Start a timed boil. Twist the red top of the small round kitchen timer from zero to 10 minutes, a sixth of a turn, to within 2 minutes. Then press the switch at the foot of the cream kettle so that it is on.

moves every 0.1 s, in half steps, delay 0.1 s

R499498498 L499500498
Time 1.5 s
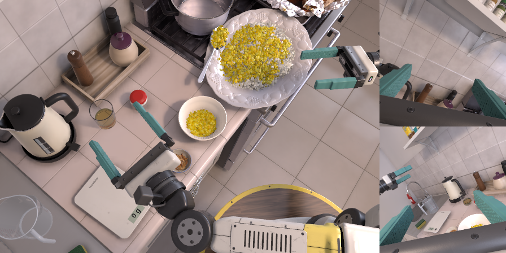C566 R584671366401507492495530595110e650627292 L466651316439507579574469560110e593631249

R492500498
R483502499502500499500 L499500496
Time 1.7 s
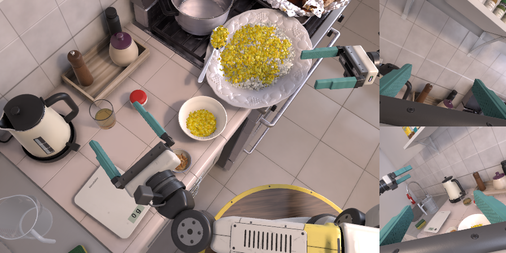C566 R584671366401507492495530595110e650627292 L466651316439507579574469560110e593631249

R463508503503498498500
R442514507502498496500
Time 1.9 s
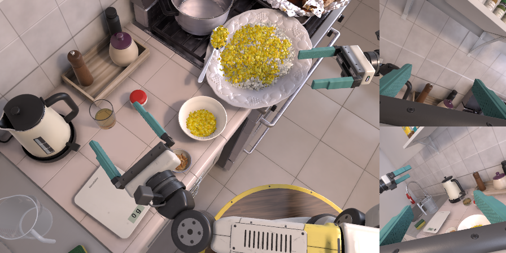C566 R582672366401508492495529595110e649627292 L466651316439507579574469560110e593631249

R423518510503496493500
R411522514506496491500
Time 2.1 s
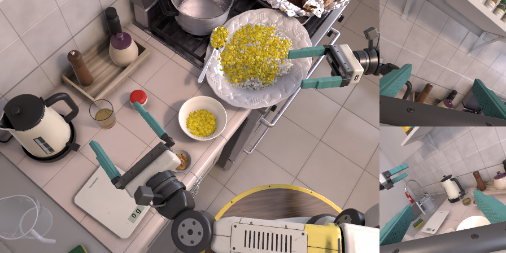C566 R574674367401509491494529596110e649628294 L466651316439507579574469560110e593631249

R405528515509496492500
R405530515508496490500
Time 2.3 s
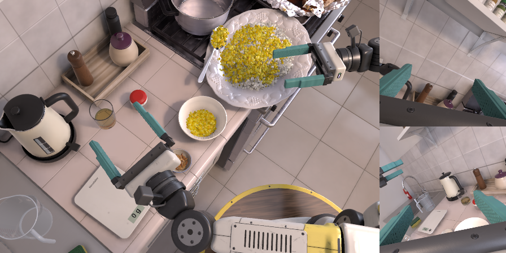C566 R564676369401513489493527596110e647629298 L466651316439507579574469560110e593631249

R407532516508494490500
R406532517509494489476
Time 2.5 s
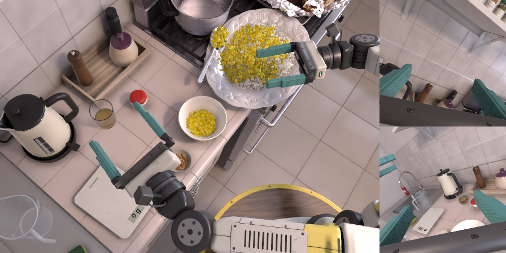C566 R553680371402517487491524597110e646631303 L466651316439507579574469560110e593631249

R407536519509494489500
R407538516509494489500
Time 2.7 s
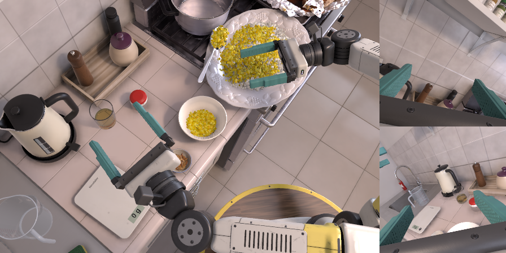C566 R543684373403521485489521597110e643633309 L466651316439507579574469560110e593631249

R410540516510494486500
R410540516510494486500
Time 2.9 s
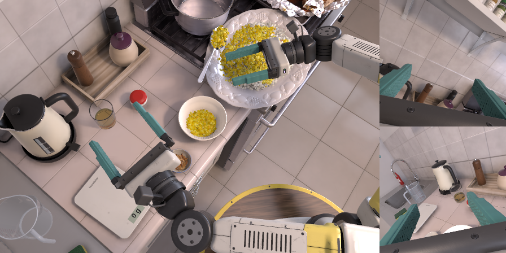C566 R533689375405526483487518597086e639636315 L466651316439507579574469560110e593631249

R410542516511494488500
R410546516511494488500
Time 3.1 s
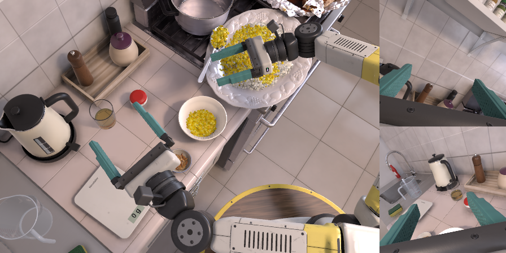C566 R525692377406530481486516598086e634639321 L466651316439507579574469560110e593631249

R413548517510494486500
R415548516510494486500
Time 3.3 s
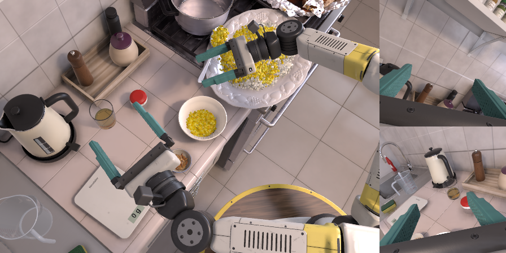C566 R515697379409535480484513598086e627643327 L466651316439507579574469560110e593631249

R415548516513494487500
R416552515513492487500
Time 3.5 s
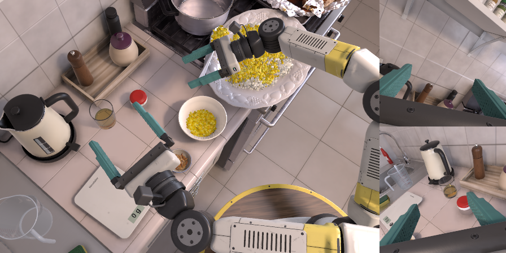C566 R503704382412542478481510598086e619647331 L466651316439507579574469560110e593631249

R418554514510492486500
R420556513510494486500
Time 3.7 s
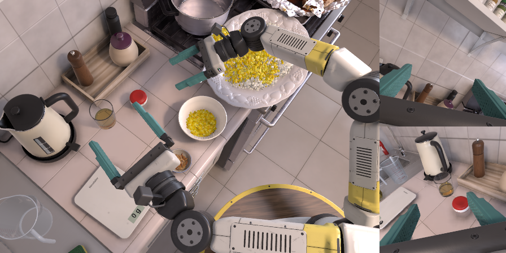C566 R493710383415548477477507597086e610652335 L466651316439507579574469560110e593631249

R420558510511494488500 L501498497
R423562508511494488500
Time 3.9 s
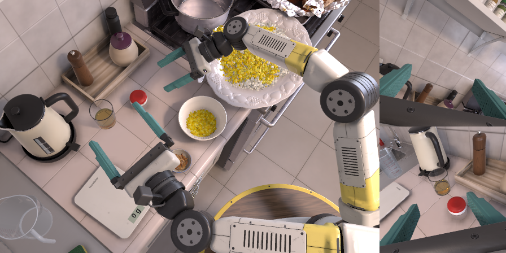C566 R484717385418553476475504597086e600658338 L466651316439507579574469560110e593631249

R431562505509494489500
R442556500507496493500
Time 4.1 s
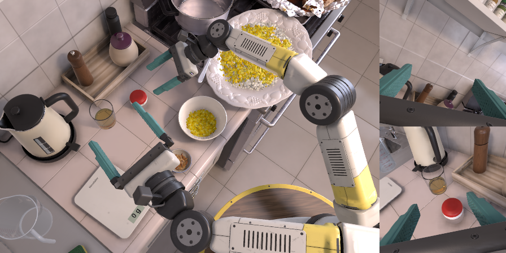C566 R475724386422558476472502596086e591665339 L466651316439507579574469560110e593631249

R460542498505498497500
R478526496
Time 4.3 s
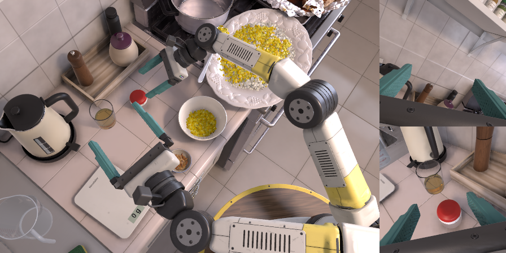C566 R469730386424560476470501596086e583672340 L466651316439507579574469560110e593631249

R489514495 L503498498
R498504497500502500500
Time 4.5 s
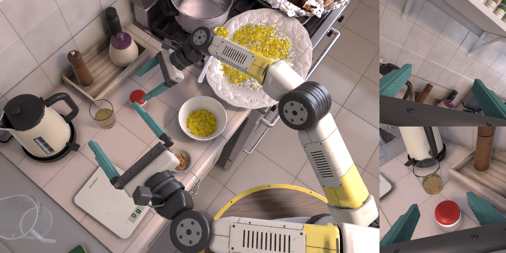C566 R467732386424560476470500595086e580675340 L466651316439507579574469560110e593631249

hold
hold
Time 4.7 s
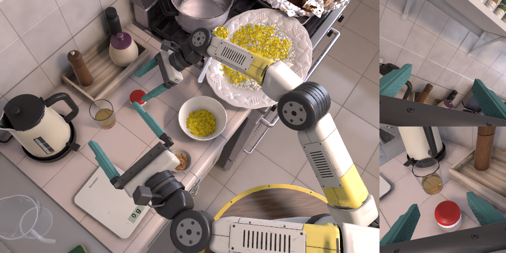C566 R467733385424560477471500596086e580675340 L466651316439507579574469560110e593631249

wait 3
R505496497
hold
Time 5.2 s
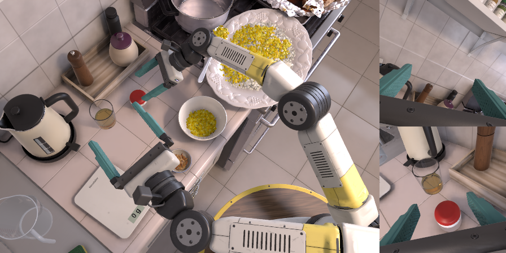C566 R467733386424560477471500596086e580675340 L466651316439507579574469560110e593631249

hold
hold
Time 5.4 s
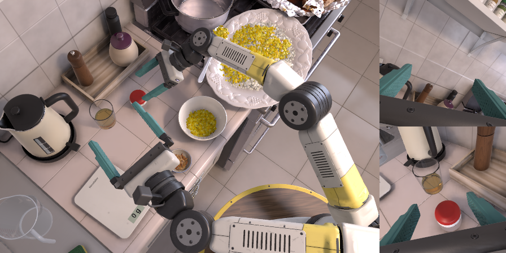C566 R467733385424560477471500596086e580674340 L466651316439507579574469560110e593631249

R499502496
R496508493
R490518492
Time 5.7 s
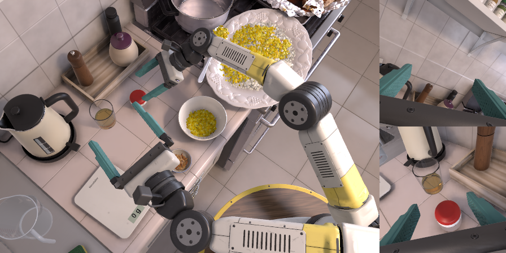C566 R467733385424560477471500596086e580674340 L466651316439507579574469560110e593631249

R486528493
R484538494
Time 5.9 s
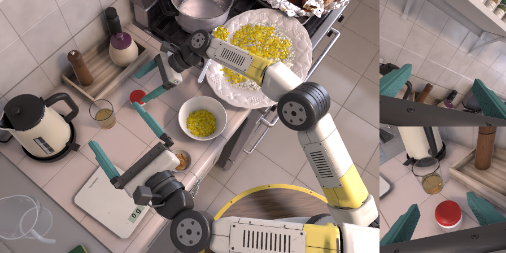C566 R466735385424560477471500596086e579675340 L466651316439507579574469560110e593631249

R484544494
R489544495
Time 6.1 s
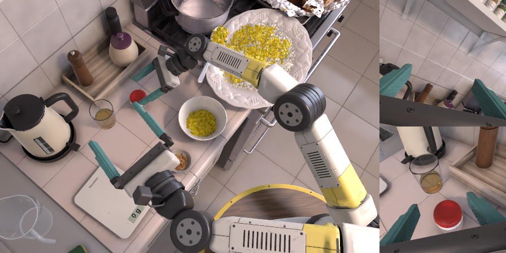C566 R464740384424560477471500596086e578678340 L466651316439507579574469560110e593631249

R495534496
R501522497
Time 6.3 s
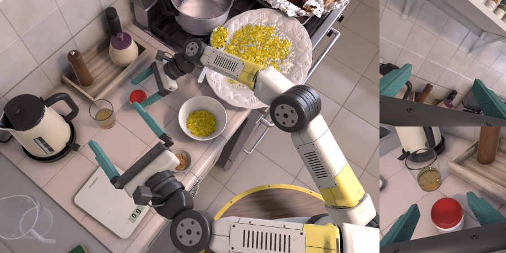C566 R462745384424560477471500596086e576681341 L466651316439507579574469560110e593631249

R501510497500500500460
R502504499500500500460
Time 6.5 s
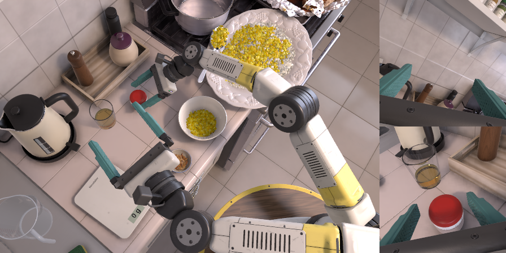C566 R462748384424560477471500596086e576682341 L466651316439507579574469560110e593631249

R503502498500500500460
R503500498
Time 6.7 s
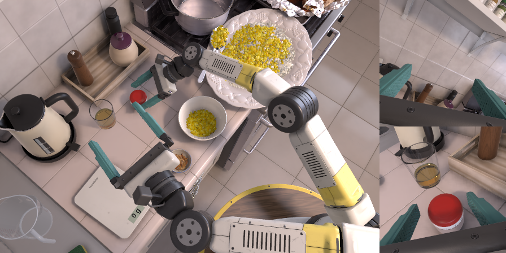C566 R462748384424560477471500596086e576683342 L466651316439507579574469560110e593631249

hold
R502498499500500500460
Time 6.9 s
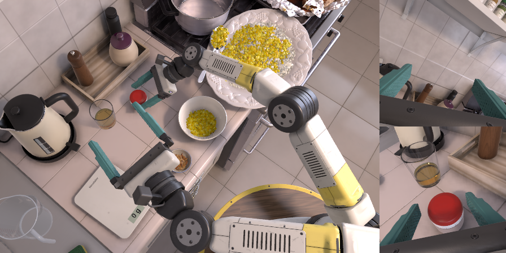C566 R462749384424560477471500596072e576683342 L466651316439507579574469560110e593631249

R502498499500500500490
R503498498500500500490
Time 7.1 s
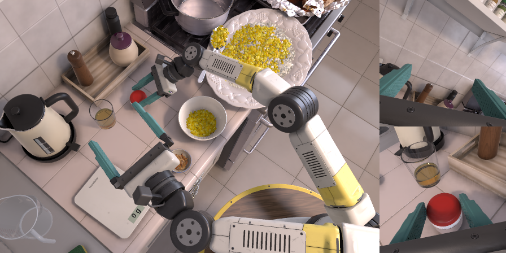C566 R462749384424560477471500596060e576683342 L466651316439507579574469560110e593631249

R502498496500500500490
hold
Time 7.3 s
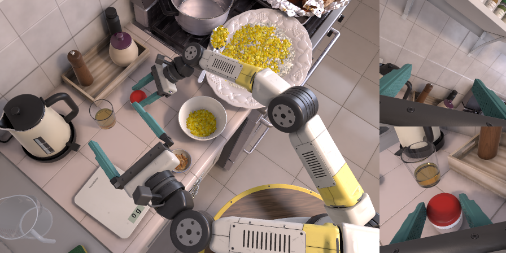C566 R462749384424560477471500596060e576683342 L466651316439507579574469560110e593631249

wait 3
R502498499
R502500499
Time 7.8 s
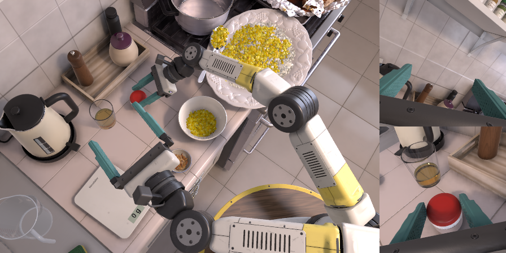C566 R462749384424560477471500596060e576683342 L466651316439507579574469560110e593631249

R502512499
R503522498501502502500
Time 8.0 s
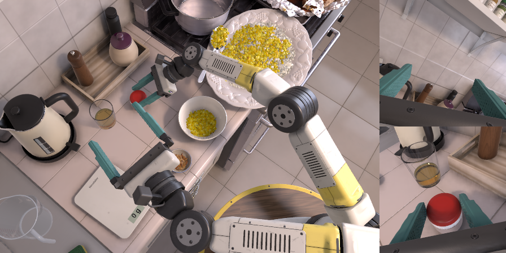C566 R462749384424560476471500596060e576683342 L466651316439507579574469560110e593631249

R502526499500510500500
R502526499501518497500
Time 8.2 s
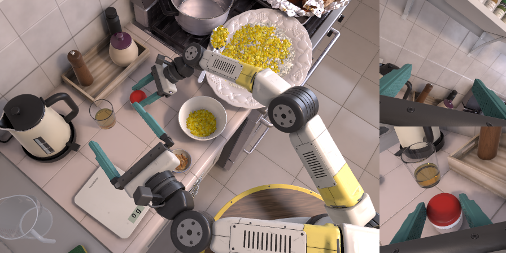C566 R462749384423559477471500596060e576683342 L466651316439507579574469560110e593631249

R502526499502526496500
R502526499501534494500
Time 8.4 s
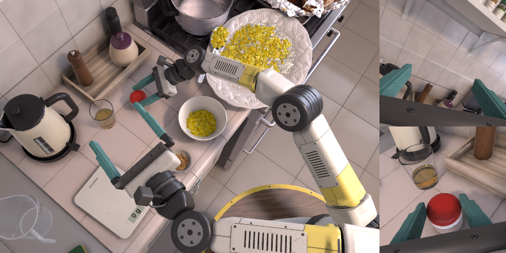C566 R462749384422559480476500597060e578680341 L466651316439507579574469560110e593631249

R502526499501536494500
R503526501499536496500
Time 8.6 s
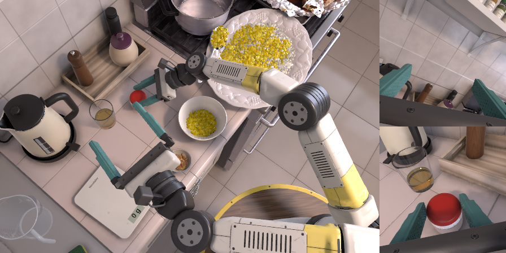C566 R462749384420559489487500599060e580674340 L466651316439507579574469560110e593631249

R503526501499536496500
R504526499499536496500
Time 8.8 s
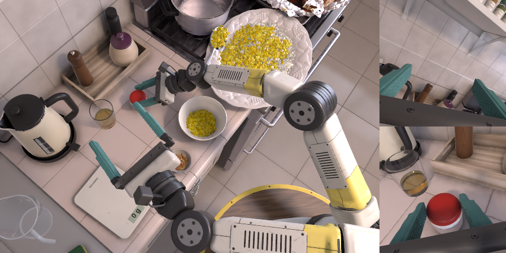C566 R461749384419558503504500600060e582670338 L466651316439507579574469560110e593631249

R504528499498536494500
R504528499498536494500
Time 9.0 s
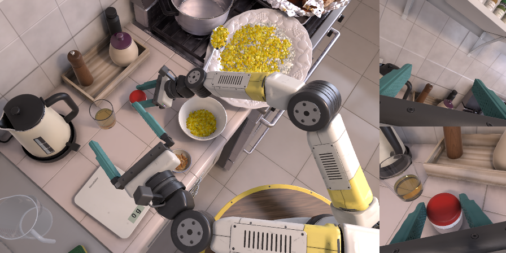C566 R461749385420558515518500598060e583667336 L466651316439507579574469560110e593631249

R504528499498536494500
R504528499498536494500
